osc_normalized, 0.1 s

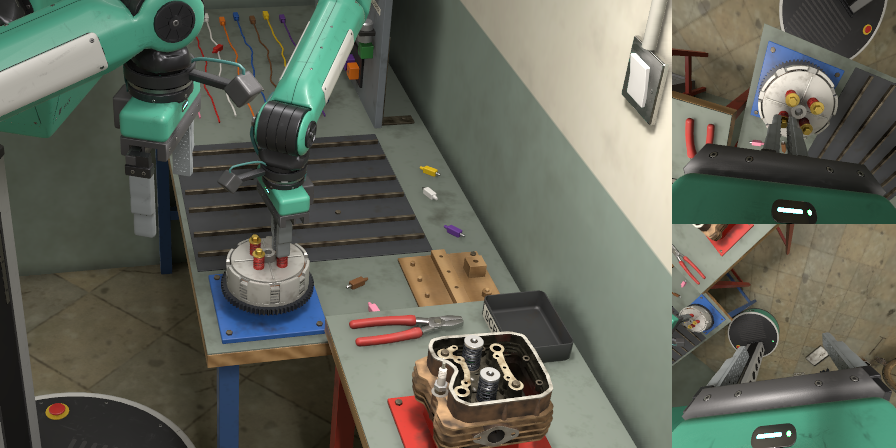R 392 -424 502, 0 0 -100, 0 -100 0, 110. L 414 30 129, 0 0 -100, -54 84 0, 10. Base. Camera 728 -1354 1138, -14 82 -56, 98 20 5

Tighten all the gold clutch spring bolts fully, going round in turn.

[0.000, 0.000, 0.000, 0.000, 0.000, 0.000, -1.00, 0.002, 0.002, 0.000, -0.003, -0.001, -0.012, 1.00, 0.000, 0.000, 0.000]
